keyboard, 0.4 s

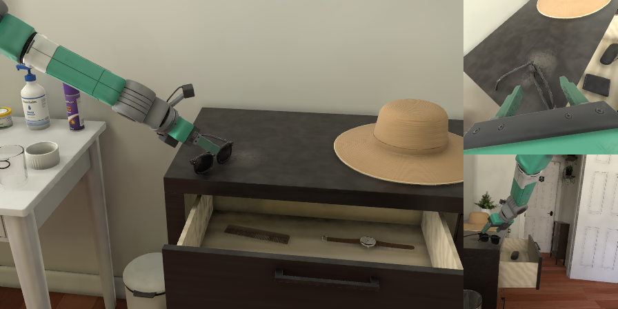R -69 547 1169, 63 64 44, 57 0 -82, 75. Base. Camera 1448, 0 44 90, 100 1 0

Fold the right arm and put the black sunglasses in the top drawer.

> d9 r4 w23 e15 j1 z19
